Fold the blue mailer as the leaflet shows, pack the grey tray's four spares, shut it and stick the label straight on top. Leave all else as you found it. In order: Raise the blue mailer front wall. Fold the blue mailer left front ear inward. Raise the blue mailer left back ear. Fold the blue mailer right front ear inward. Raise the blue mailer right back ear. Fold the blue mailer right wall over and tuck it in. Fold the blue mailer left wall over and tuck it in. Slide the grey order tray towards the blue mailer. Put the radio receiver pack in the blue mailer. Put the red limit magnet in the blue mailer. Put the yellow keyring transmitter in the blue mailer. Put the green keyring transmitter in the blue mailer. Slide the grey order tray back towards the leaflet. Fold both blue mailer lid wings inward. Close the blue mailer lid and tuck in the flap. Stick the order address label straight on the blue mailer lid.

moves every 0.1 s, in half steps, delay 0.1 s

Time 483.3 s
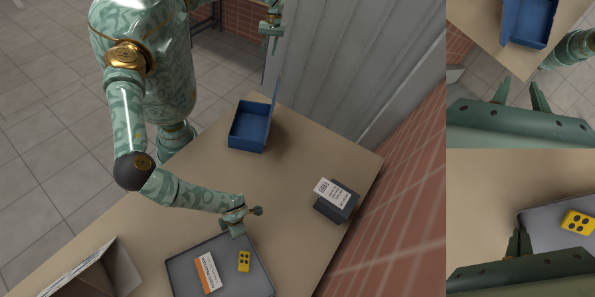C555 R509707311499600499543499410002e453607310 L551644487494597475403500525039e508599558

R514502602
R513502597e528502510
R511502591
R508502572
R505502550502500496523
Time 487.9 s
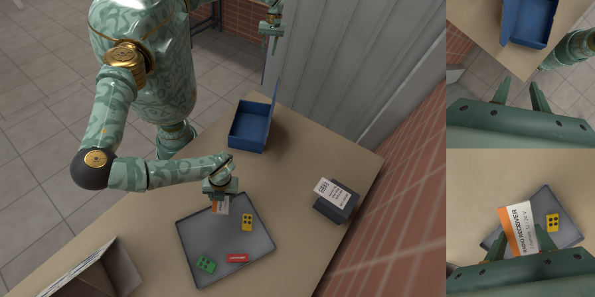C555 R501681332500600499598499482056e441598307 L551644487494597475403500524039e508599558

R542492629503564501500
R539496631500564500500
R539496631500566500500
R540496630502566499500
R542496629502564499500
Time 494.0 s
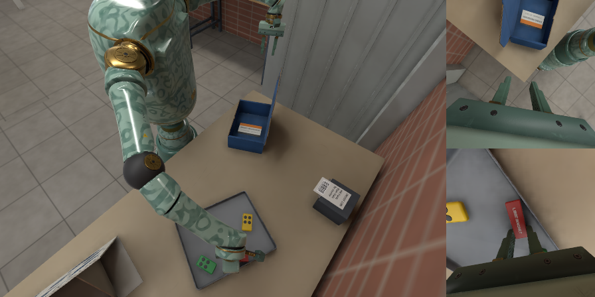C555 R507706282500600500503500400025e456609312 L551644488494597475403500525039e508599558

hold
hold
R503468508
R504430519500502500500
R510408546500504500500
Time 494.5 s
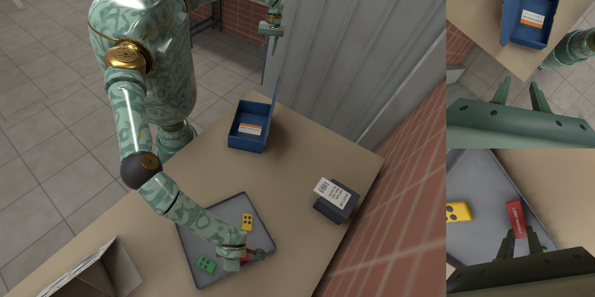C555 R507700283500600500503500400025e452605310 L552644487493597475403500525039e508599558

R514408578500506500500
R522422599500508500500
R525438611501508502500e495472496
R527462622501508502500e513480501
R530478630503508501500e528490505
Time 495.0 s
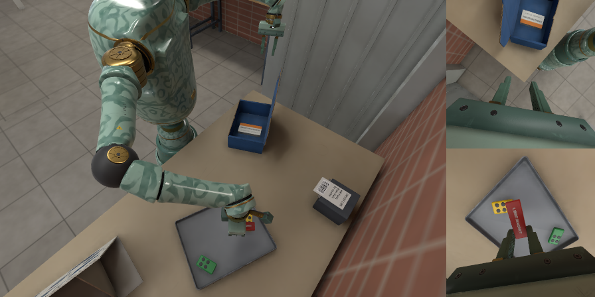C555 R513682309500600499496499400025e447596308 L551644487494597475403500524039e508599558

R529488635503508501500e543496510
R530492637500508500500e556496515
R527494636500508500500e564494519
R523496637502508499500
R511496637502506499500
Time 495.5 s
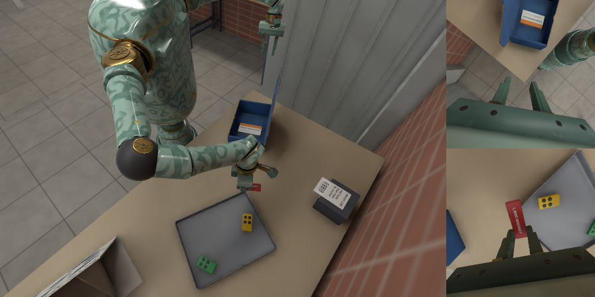C555 R520680344500600499489499401025e462595312 L551644487494597475403500525039e508599558

R499496636502506499500
R488498634502508499500
R483500635503508501500
R486500635501508502500
R493502635500508500500
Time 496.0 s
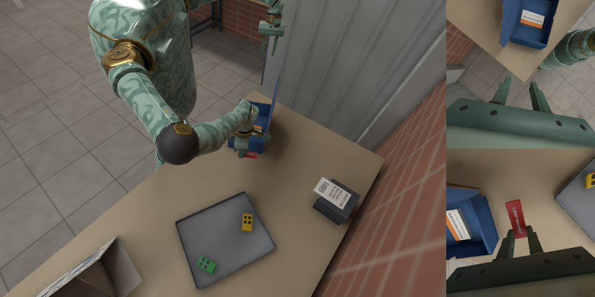C555 R517680380500600499482499402025e482596324 L551644487494597475403500525039e508599558

R500504635502508499500e587502588
R507510631502508499500
R510528607502506499500
R509552576502504499500
R505576540
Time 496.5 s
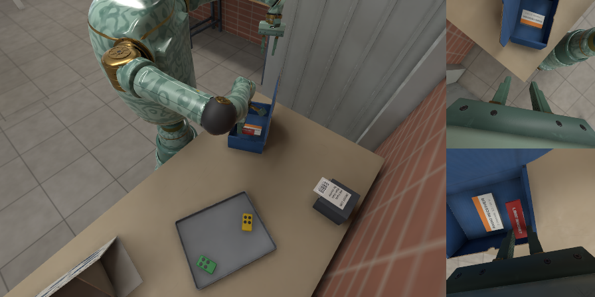C555 R518685408500600499476499403025e498598344 L551644488494597475403500525039e508599558

R502592513
R500588500
R499572498
R501546497
R499522496500500500512
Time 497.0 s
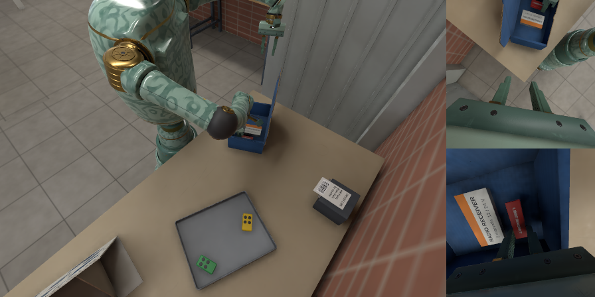C555 R518705412500600500476500403025e500613352 L551644488494597475403500525039e508599558

hold
R501502497
hold
hold
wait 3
R498448501
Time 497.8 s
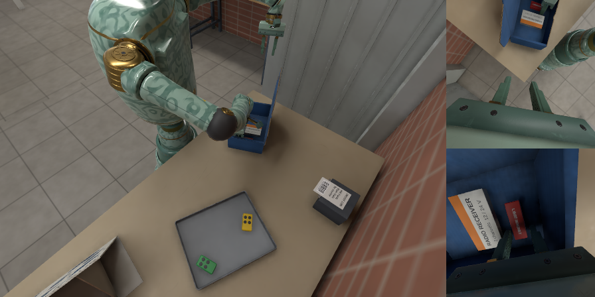C555 R519707411500600500476500403037e499615352 L551644488494597475403500524039e508599558

R496400498
R495384486500494500500
R494400470500486500500
R492430435500472500500
R490460400498458501503
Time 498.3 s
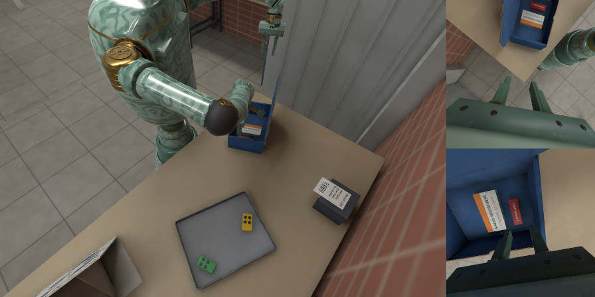C555 R518684407501600500483500402037e497598341 L551644488494596475403500525039e508599558

R492480377498448501500
R496490370499444503503
R504494367499444503500
R511496367498444501500
R515498366499444498500
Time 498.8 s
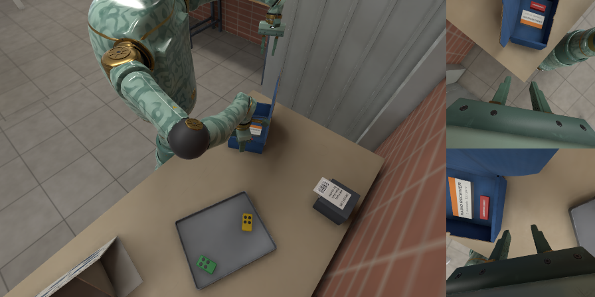C555 R517680378500600501525501403043e480596323 L551644487494596475403500525039e508599558

R517500365500442500505
R514502367498442501500
R509504368498444501503
R504504367497444499500
R498508366499442498500
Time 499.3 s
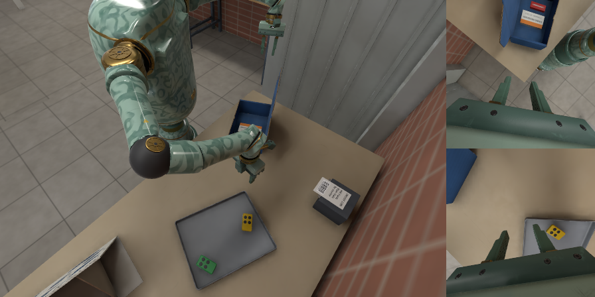C555 R522680340500600501573501432051e460598311 L551644488494596475403500524039e508599558

R494518371499442498500
R496530374497442499508e488510496
R498544380498444501500
R498550390500446500500
R497534432499466498500
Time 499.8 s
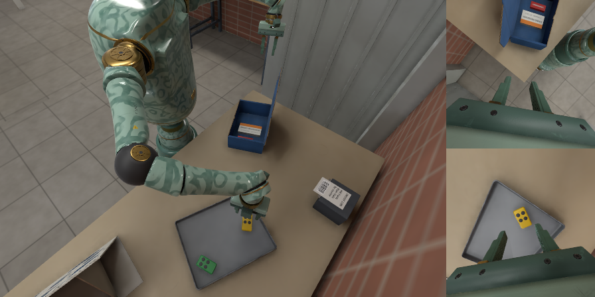C555 R521687310499600501596501472059e456600310 L551644488494597475403500524039e508599558

R499514474
hold
hold
hold
R500498500500498500500
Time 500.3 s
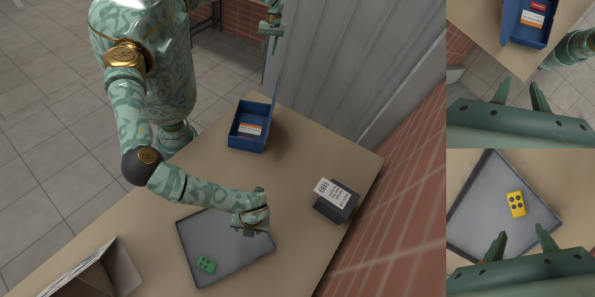C555 R521691301500600500599500487059e457603311 L551644488494597475403500524039e508599558

R499512513
R500538536
R501558548500498500500
R501564538
R501554519
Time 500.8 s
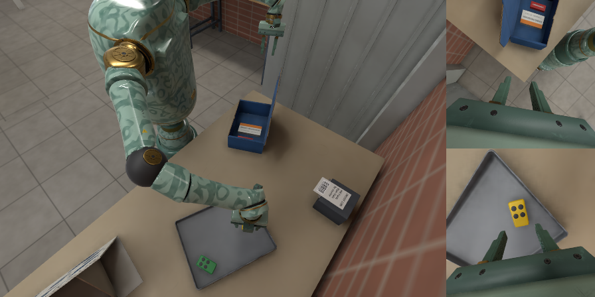C555 R521700308500600500599500488059e460608313 L551644488494597475403500524039e508599558

R500534507
R500516500499500498460
hold
R500500500
hold
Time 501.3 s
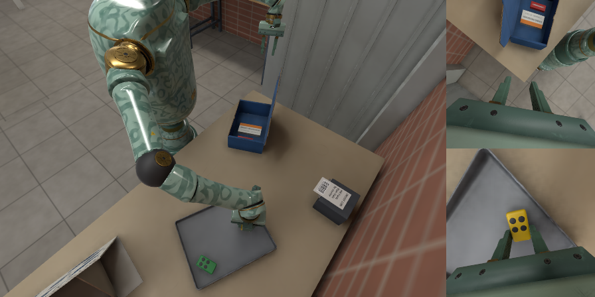C555 R521707309500600500599500488036e462610315 L551644487494597475403500525039e508599558

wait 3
R500462507
R499424520500502500500e480456482
R499406549
R501410579501502502500
R501422601501504502500
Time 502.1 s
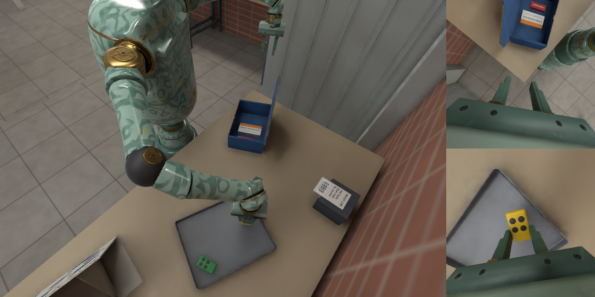C555 R521692316501600500599499487036e457601311 L551644487494597475403500525039e508599558

R501438615501504502500
R499460626501504502500
R497476635e545486516
R493488638501504502500
R487492637
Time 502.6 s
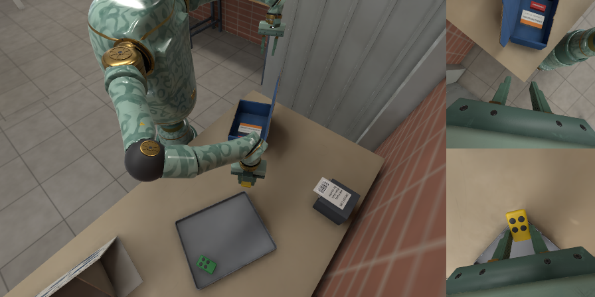C555 R521681344500600500599500485036e462598313 L551644487494597475403500524039e508599558

R483496638502504499500
R481498639
R489500636500504500500
R499500636
R511502637503504501500
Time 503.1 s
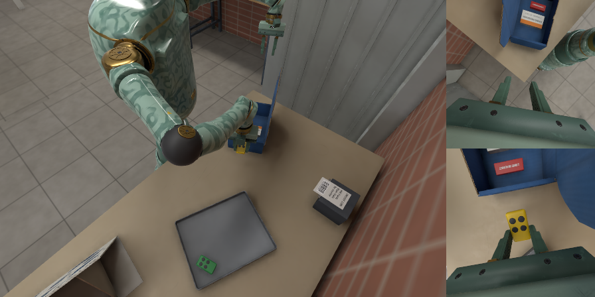C555 R517680380500600499598500481036e481599324 L551644487494597475403500525039e508599558

R520502636
R526502637502504499500
R527502636
R527502636502504499500
R526506630
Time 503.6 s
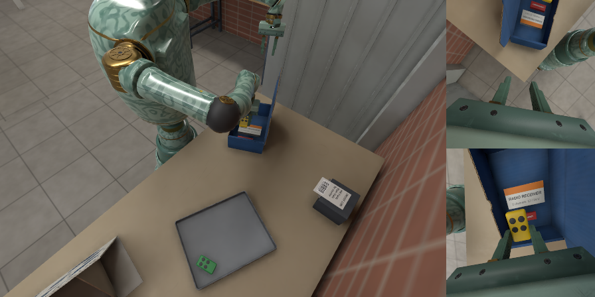C555 R522681416500600499598500478036e502601352 L551644487494597475403500525039e508599558

R522526606502502499500
R516550576502502499500
R509576542
R505592514
R502590499
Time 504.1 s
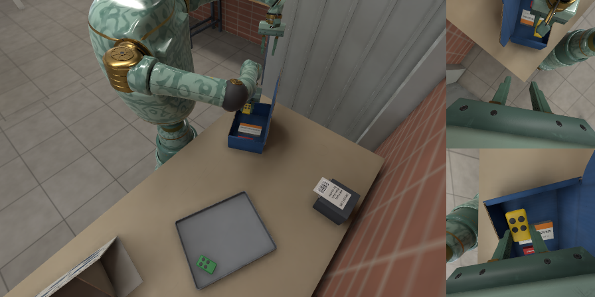C555 R527691441499600499597501476036e507610376 L551644488494597475403500525039e508599558

R501574497
R501546497
R501522497499500498512
hold
R501498497
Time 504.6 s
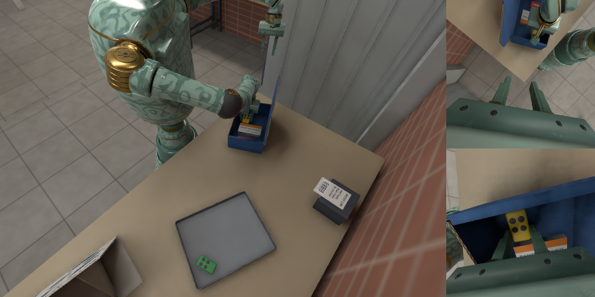C555 R527707441500600500597500476041e504621380 L551644488494597475403500525039e508599558

hold
hold
hold
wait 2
R497446499e513458487
R496394498e521422471
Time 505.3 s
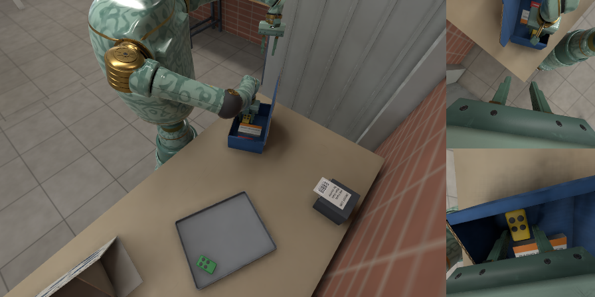C555 R527706441500600499597500476048e504621380 L551644488494597475403500524039e508599558

R492380484500506500500
R483402461501514502500
R473436424501524502500
R464466391500534500500
R458486371498540501500
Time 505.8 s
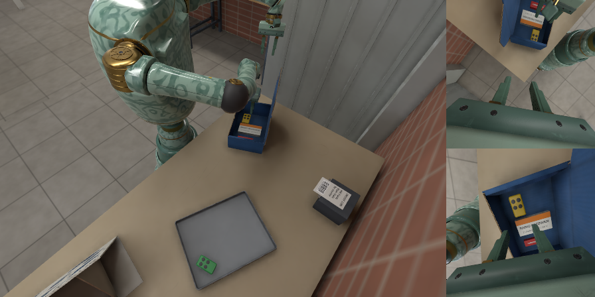C555 R523682430501600501593499463048e506601360 L552644488493596474403500525039e508599558

R455494363499544503503
R454496362499544503500
R454496362499544503500
R455496359498544501500
R455498359498544501500
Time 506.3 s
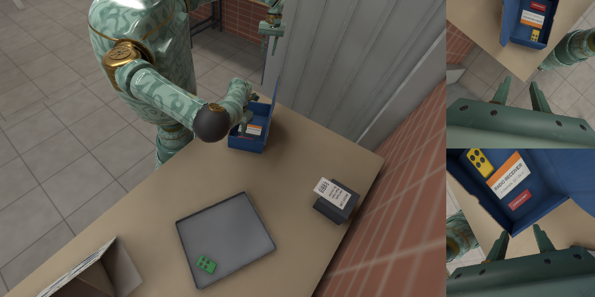C555 R512680394500600501572500431051e486596328 L552644488494596474403500524039e508599558

R453500360498544501500
R454502362498546501503
R454502362498546501500
R453502360498544501500
R453502360498544501500
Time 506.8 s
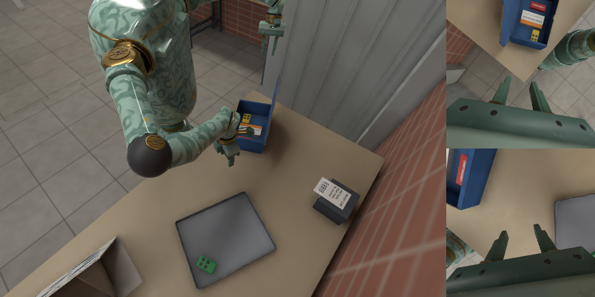C555 R501680359501600501539500408054e452595309 L551644487494596475403500524039e508599558

R453504360498544501500
R453504360498544501500
R453502360498544501503
R453502360498544501500
R454506362498544501500
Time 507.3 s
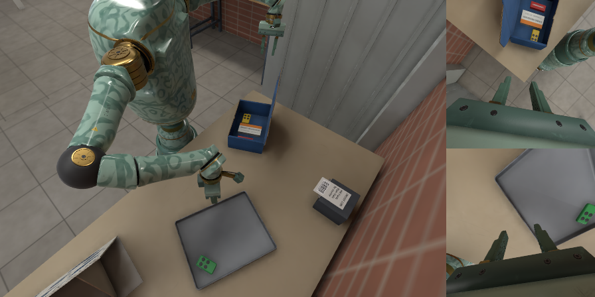C555 R490681322501600501500501400057e424595307 L551644487494596475403500524039e508599558

R456516365498546501500
R456528368498546501500
R458542374498544501500
R459550383498540501503
R475534425497526499500
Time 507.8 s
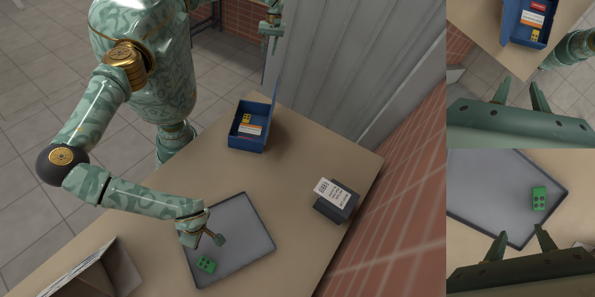C555 R479688288500600501461501408058e421596307 L551644487494597475403500524039e508599558

R491512470
hold
hold
hold
hold
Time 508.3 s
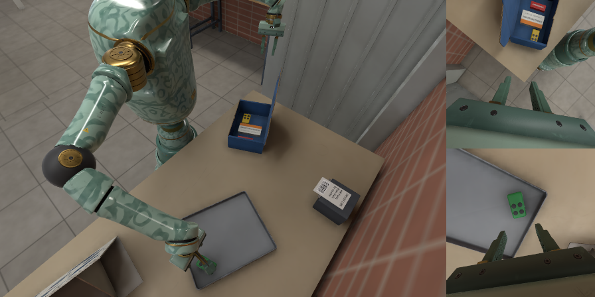C555 R477691282500600500454500411060e422596307 L551644488494597475403500524039e508599558

R521526488
R541552479500502500500
R540564480
R524562486
R509544492
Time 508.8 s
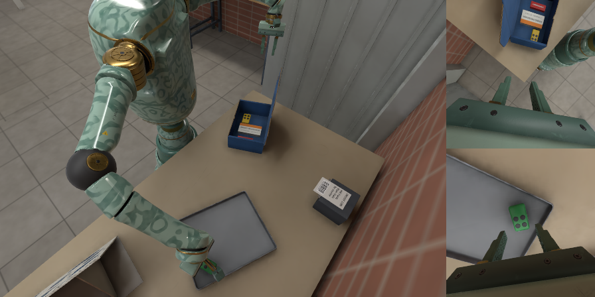C555 R484700279500600501453500412060e434599306 L552644487494597475403500524039e508599558

R502524499499500498460
R500510500499500498460
R500506500500500500476
hold
hold
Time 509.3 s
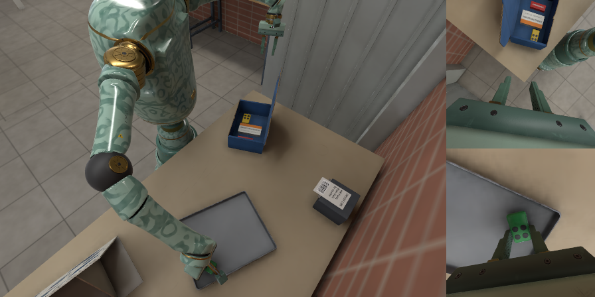C555 R485706278500600500453500412036e440603307 L551644488494596475403500525039e508599558

R502468506
R505430518500498500500
R513408544
R521410573500496500500
R528422595501494502500
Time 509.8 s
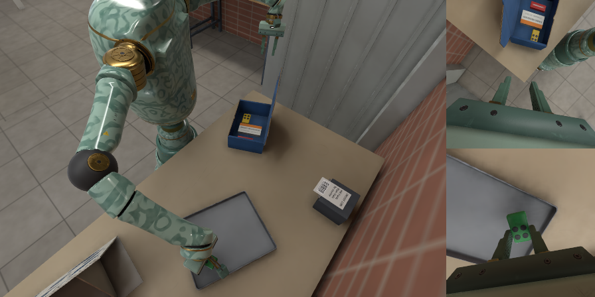C555 R487692284501600500454500411036e429596306 L551644487494597475403500525039e508599558

R533440606501494502500
R536462613501496502500
R537478622500496500500
R537490629500494500500
R538496631503494501500
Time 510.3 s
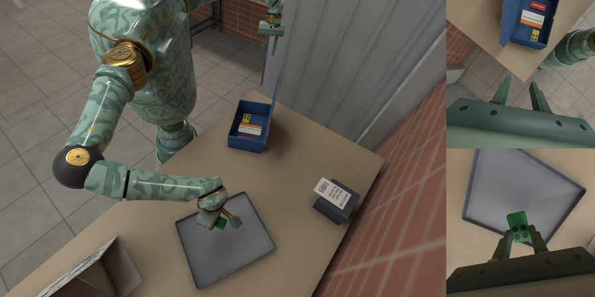C555 R495681313500600499458499409036e431596306 L551644487494597475403500524039e508599558

R540498633503494501500e574498503
R540496630502494499500e586500509
R540494630e596502517
R539498631502496499500
R540496630502494499500
